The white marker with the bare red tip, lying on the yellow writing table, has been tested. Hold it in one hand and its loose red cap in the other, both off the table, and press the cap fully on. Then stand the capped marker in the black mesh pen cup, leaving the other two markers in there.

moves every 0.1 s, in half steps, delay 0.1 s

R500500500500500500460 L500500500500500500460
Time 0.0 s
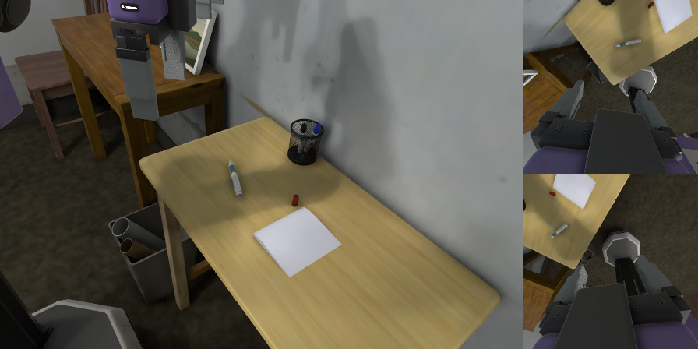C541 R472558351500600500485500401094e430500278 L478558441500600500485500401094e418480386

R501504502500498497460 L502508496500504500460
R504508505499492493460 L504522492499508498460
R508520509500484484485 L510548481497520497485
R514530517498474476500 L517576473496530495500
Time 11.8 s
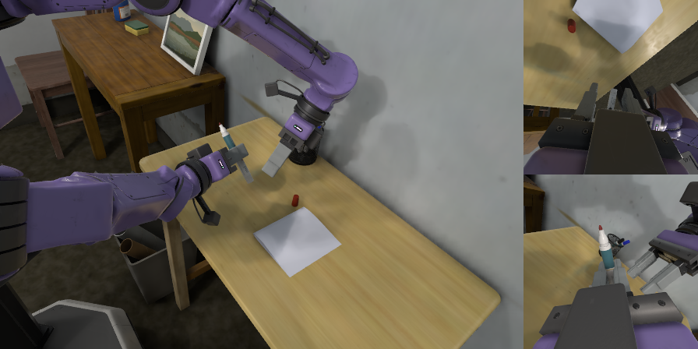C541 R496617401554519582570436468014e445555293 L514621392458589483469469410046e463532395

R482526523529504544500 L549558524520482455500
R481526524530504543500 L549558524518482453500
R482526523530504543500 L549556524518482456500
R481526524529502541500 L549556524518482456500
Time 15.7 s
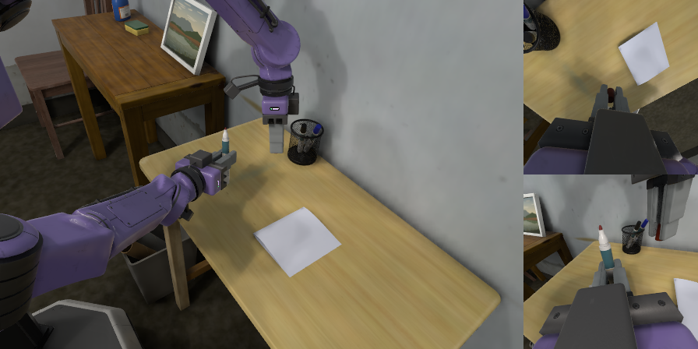C541 R490626409549516585587490452014e440572294 L515614406511599489491490401014e452507387

L409398519488492502500e417410509
L399432516491494502500e423426507
L392466511e430442504
L403492505e446460501
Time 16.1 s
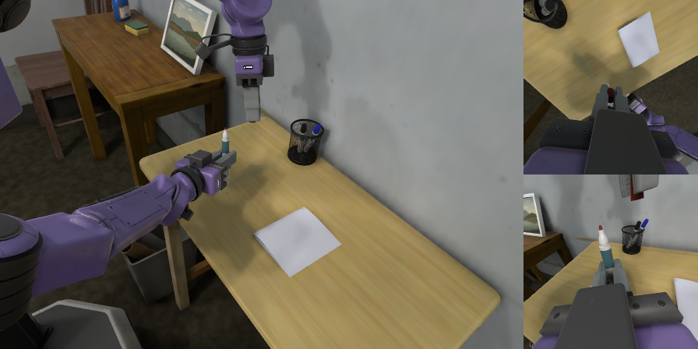C541 R490626409549516585587490452014e440572294 L500599409512598484495484401014e439492389

L423502504e462472501
L452504501e479484499
Le490492501
hold
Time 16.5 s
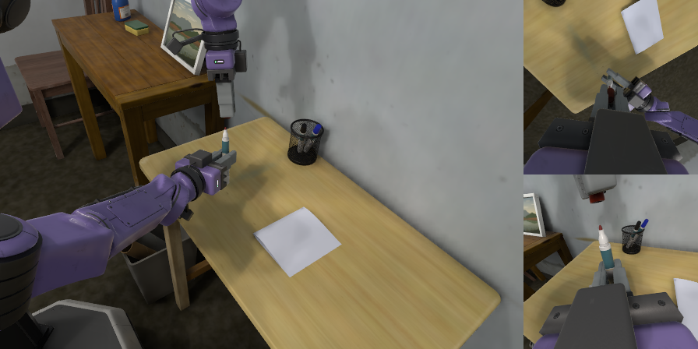C541 R490626409549517585587490452014e440572294 L488599409511598483495483402014e431486390

hold
hold
L499506498
L499514498
L500526497
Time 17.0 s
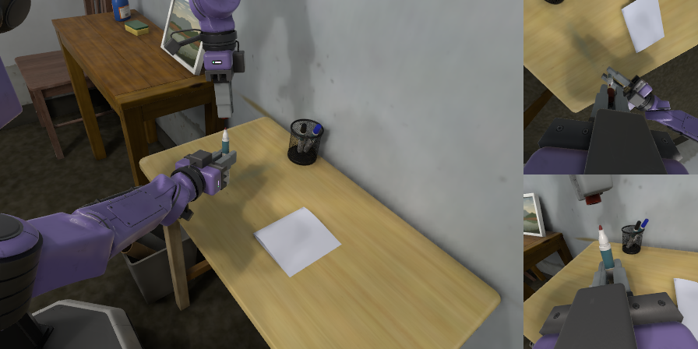C541 R490626409549517585587490452014e440572294 L488600409511598483495483402014e431486390

L502534496
L502540493
L502542493
L501542492e525518508
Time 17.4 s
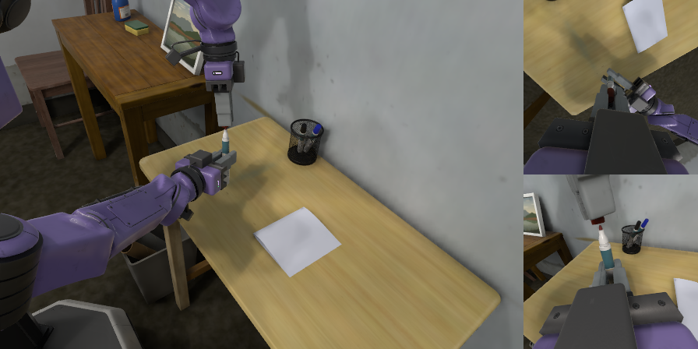C541 R490626409549517585587490452014e440572294 L488605409510598483495483402014e434487391

L499540493e525518508
L499538493e524518506
L499538493e523518509
L499532493e520516509
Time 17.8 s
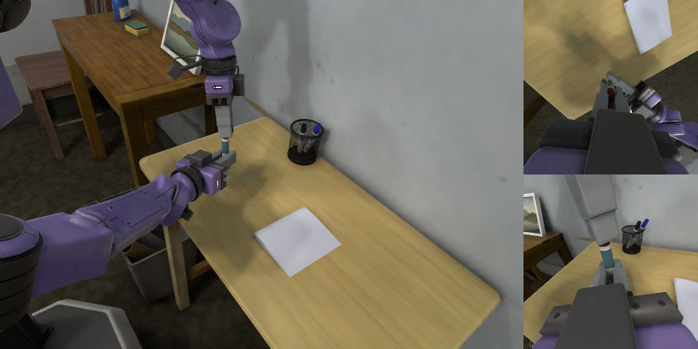C541 R490626409549517585587490452014e440572294 L488611408511598483495483401014e438490392

L498530494e519516507
L498526494e516512507
L497520497e512510505
L496508498e506504501
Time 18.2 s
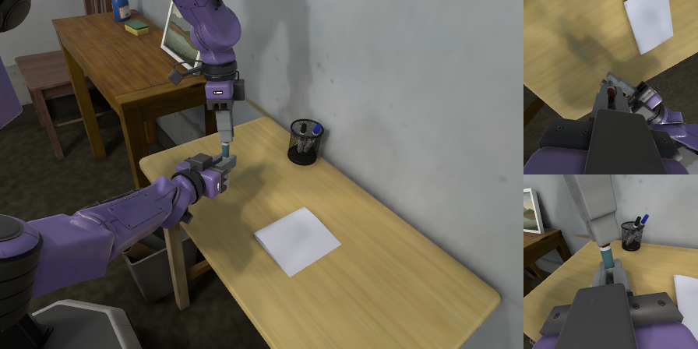C541 R490628408549519585587490452014e440572295 L489613407511598483495483402014e439491393

L496494501e496498495
L497484503e489492493
L497478503e486490493
L497482503498500501500e489492496
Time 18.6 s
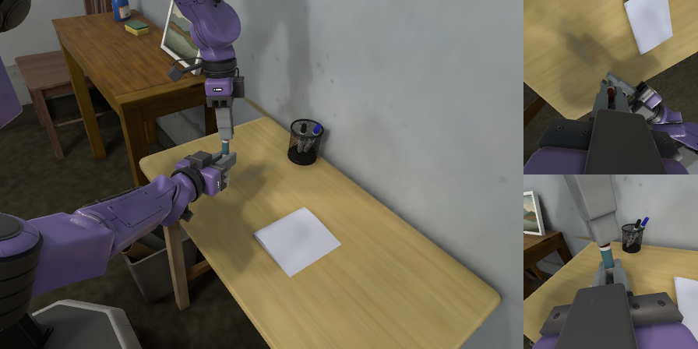C541 R490626409549517585587490452014e440572295 L488611408511598483495484401014e438491393

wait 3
R500506497
hold
R500500500500500500500
R500500500
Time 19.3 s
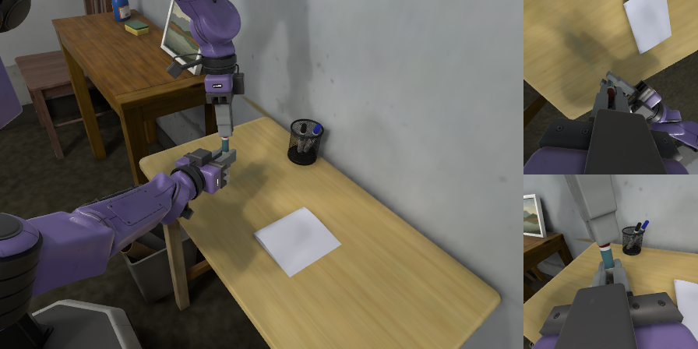C541 R490625409549516586587490452014e440572294 L488610408511598483495483402014e437490392

hold
hold
L499498498
R500500500
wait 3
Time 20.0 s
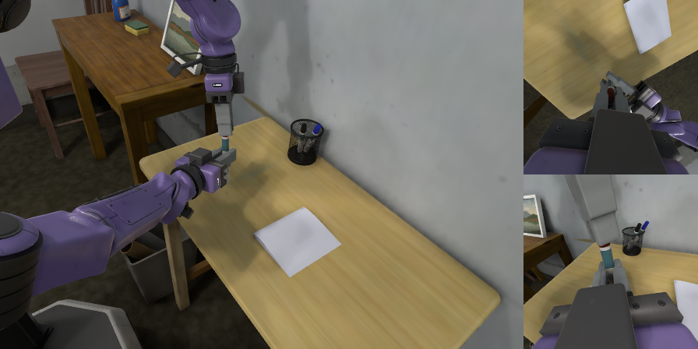C541 R490624409549516586587490452014e441571294 L488610408511598483495483401014e437490392

R500500500500500500540
R500500500500500500540
R500500500500500500520
hold
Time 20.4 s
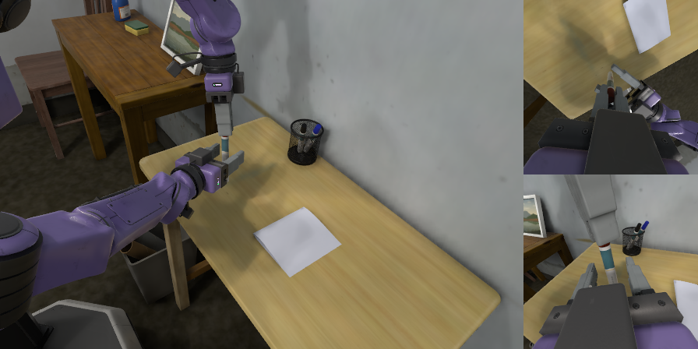C541 R490624409549516586587490452055e441571294 L488610408511598482495483402014e437490392

R497500497
R487500475
R473500449 L501498502
R464496429 L509490508503500500500
R457490424 L522478520
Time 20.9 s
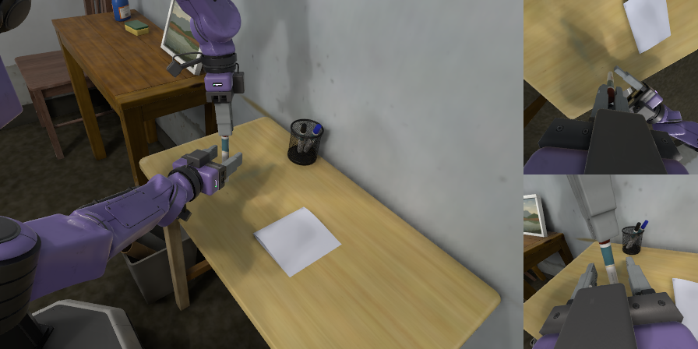C541 R489624406549516586587490452055e441570291 L488610408511598482495483402014e437490392

R467488442 L545460541508500501500
L565442563511500501500
R491498489 L582428580517502502500
L590420589517502502500e524520501
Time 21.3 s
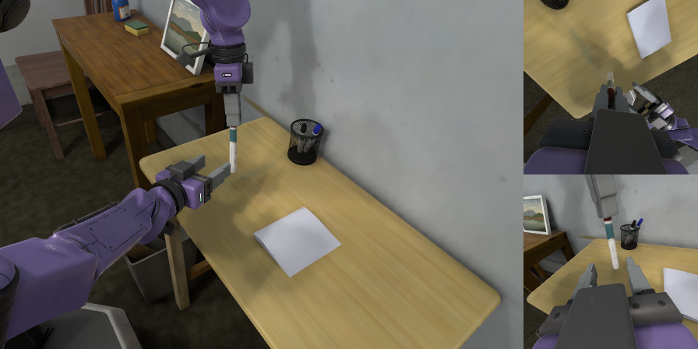C541 R483623396549516586587490452055e443567281 L494604413510598486495486401014e438490391

L594418591517502502500
L595418592517500502500
L598432593516500500500
L602450597
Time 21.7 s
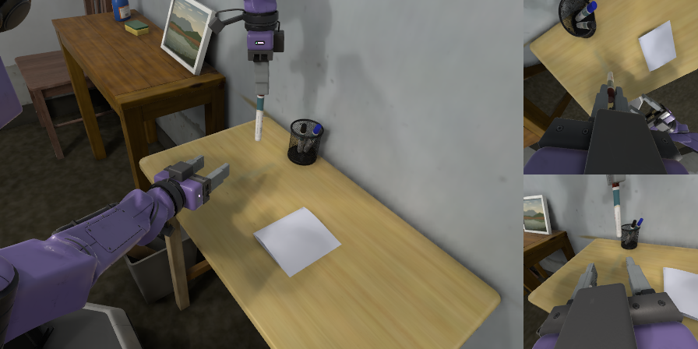C541 R483623396549516586587490452055e443567281 L509592427509599494494494400014e442494393

L606472599507500499500
L606488599
L590496584
L569500565
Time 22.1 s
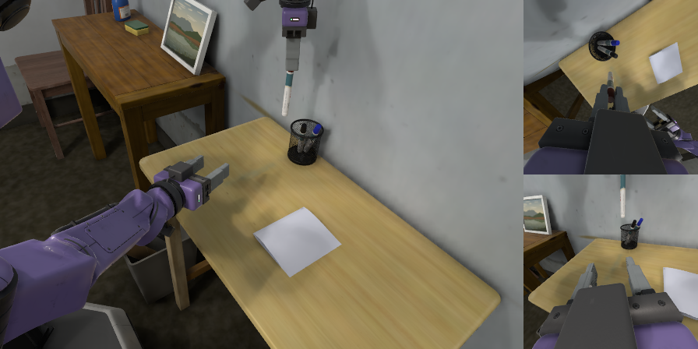C541 R483623396549516586587490452055e443567281 L525585442508600499494499400014e451503405

L542500538
R499498498
Re498506494
hold
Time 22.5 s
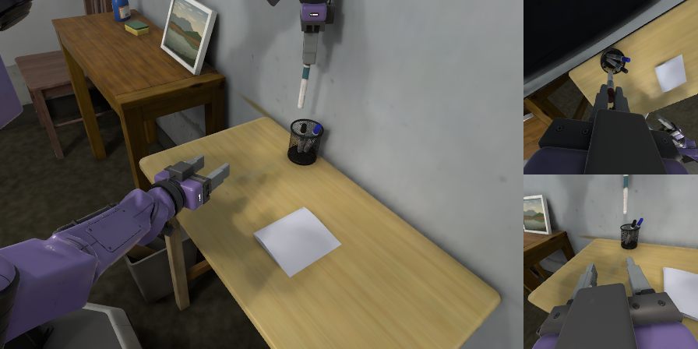C541 R483623396549516586587490452055e443567281 L534585451508600499495500400014e456512414

L500500500
hold
L498506501
L498520501
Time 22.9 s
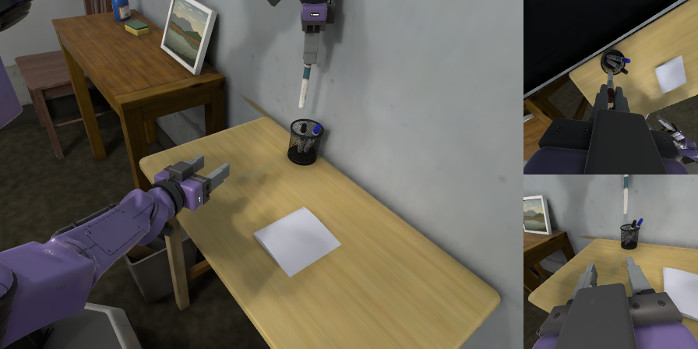C541 R483623396549516586587490452055e443567281 L534585451509600499495500400014e456512414

L497544500e511518491
L497572500501500502500
L496596501
L497608500
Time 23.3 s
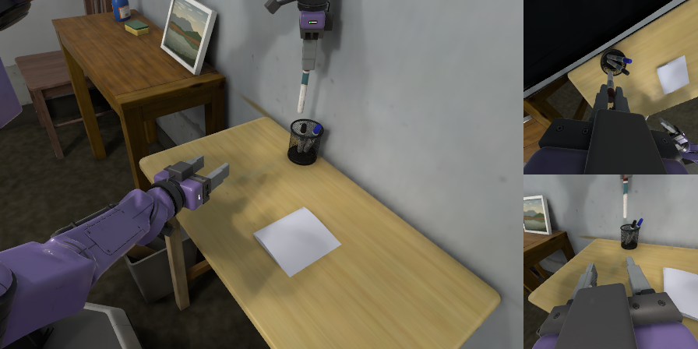C541 R483623396549516586587490452055e443567280 L534591451509600499495500400014e458514413

L497614500
L497614500
L497608500
L497594500
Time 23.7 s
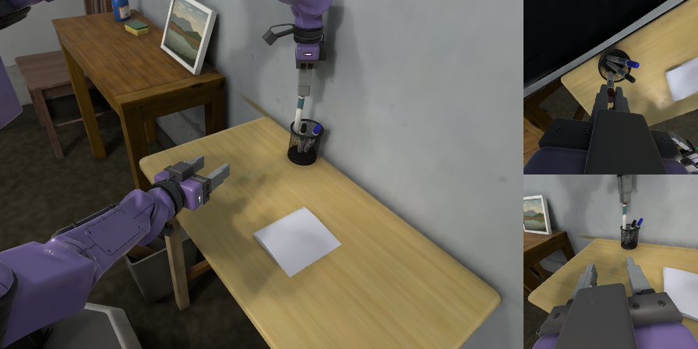C541 R483623396549516586587490452055e443567280 L534608451508600500494500400014e461522413

L498572501
L500548500
L500528500
hold
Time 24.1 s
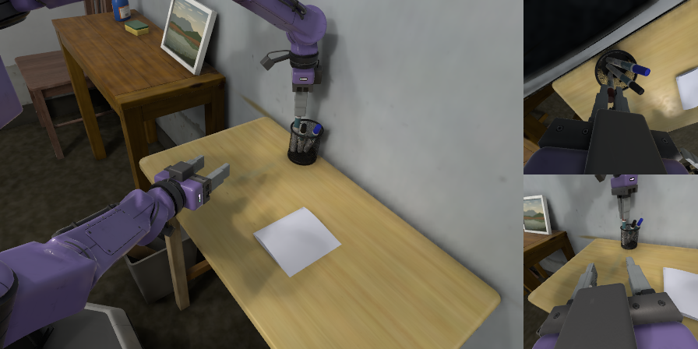C541 R483623396549516586587490452055e443567280 L534622451508600500494500400014e463530415

hold
hold
L500500500500500500516
hold
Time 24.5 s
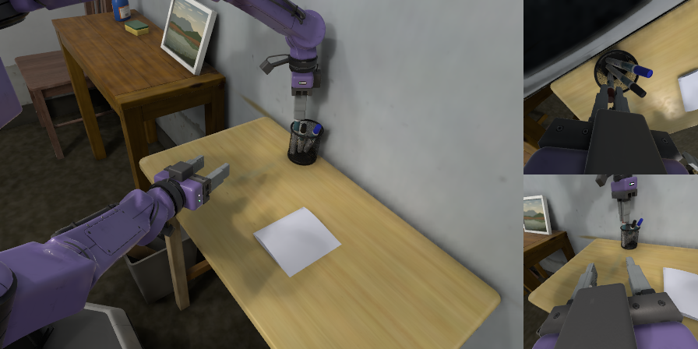C541 R483623396549516586587490452055e443567281 L533623451508600500495500400014e463531415

hold
hold
hold
L499488498
L499472498
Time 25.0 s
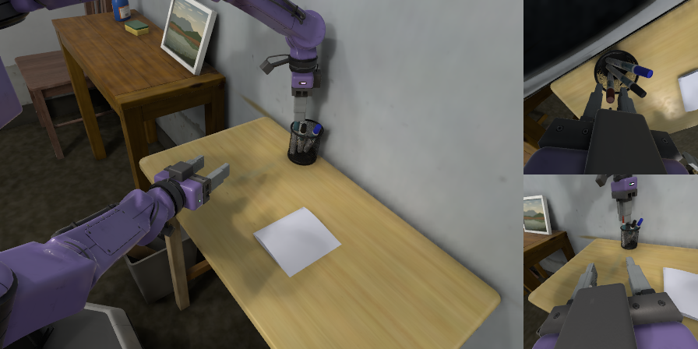C541 R483623396549516586587490452055e443567281 L533623451508600500494500400030e463531415

L491448492e492458481
L480428485e484436469
L459414469
L440410456
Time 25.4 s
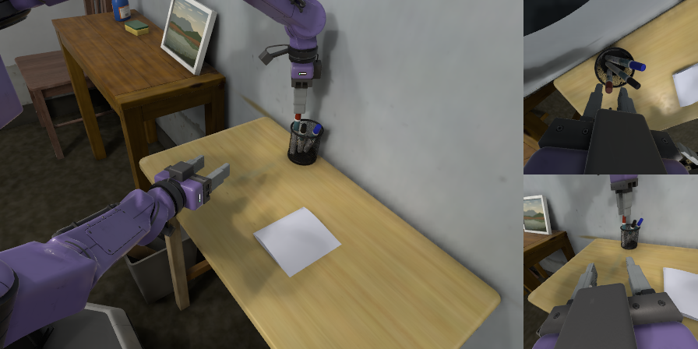C541 R483623396549516586587490452055e443567281 L532615450509600500494500400030e462526413

L436422454
L444440461
L463464474
L481482487
